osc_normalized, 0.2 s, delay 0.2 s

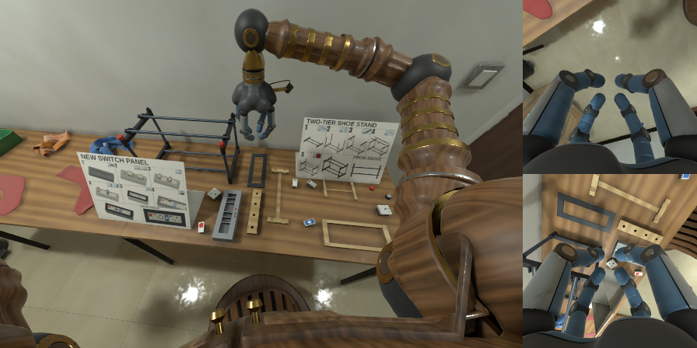R 605 -107 1137, 0 0 -100, -73 69 0, 30, tips 0 -26 179, 25 0 179, 0 24 178, -25 0 178. L 455 950 1149, 0 0 -100, 0 -100 0, 30, tips 0 25 179, 25 0 179, 0 -25 179, -25 0 179. Base. Head -13 51. Camera 111 -13 1532, 60 -14 -78, -23 -97 0

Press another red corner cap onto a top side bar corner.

[-0.068, -0.263, -0.095, 0.003, -0.005, -0.038, 0.69, 0.000, 0.000, 0.000, 0.000, 0.000, 0.000, 0.000, 0.000, 0.000, 0.000, 0.000, 0.000, 0.000, 0.000, 0.000, 0.000, 0.000, 0.000, 0.69, 0.000, 0.000, 0.000, 0.000, 0.000, 0.000, 0.000, 0.000, 0.000, 0.000, 0.000, 0.000, 0.000, 0.000, 0.000, 0.000, 0.000]
